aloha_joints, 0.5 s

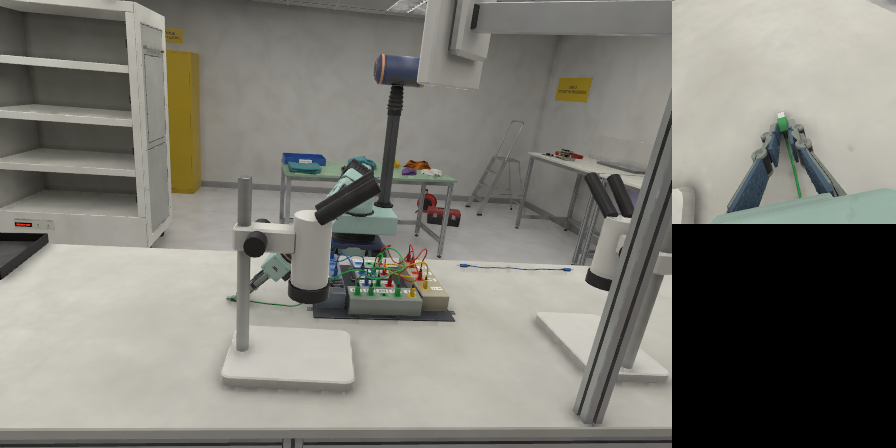R joints 8 74 -30 42 -16 64 91, 649 -394 24, -13 -66 -74, -98 18 1, 15. Torso joints 430. Base. Camera 1754 -259 606, -95 10 -31, 8 99 8
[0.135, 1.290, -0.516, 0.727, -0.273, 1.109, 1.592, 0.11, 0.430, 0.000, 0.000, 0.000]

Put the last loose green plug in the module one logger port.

[0.135, 1.290, -0.516, 0.727, -0.273, 1.109, 1.592, 0.21, 0.430, 0.000, 0.000, 0.000]
